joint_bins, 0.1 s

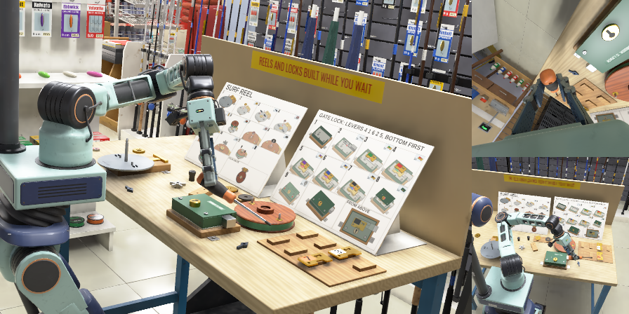R joints -32 90 -113 135 76 73 113, 270 -319 1022, -9 -54 -84, 60 64 -48, 32. Torso joints 358. Base. Camera -475 -1557 1480, 53 81 -27, 85 -52 9

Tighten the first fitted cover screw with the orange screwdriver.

121 125 122 125 114 131 113 0 128 128 128 128
